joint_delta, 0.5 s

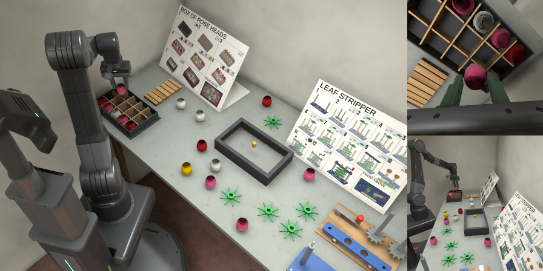R joints -23 24 92 -1 59 9, 501 115 113, 9 1 -100, -26 97 -1, 40. Torso joints 346. Base. Camera -513 -497 1151, 62 16 -77, 25 -97 0

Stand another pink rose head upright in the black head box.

R432533469498498569496 B500500500
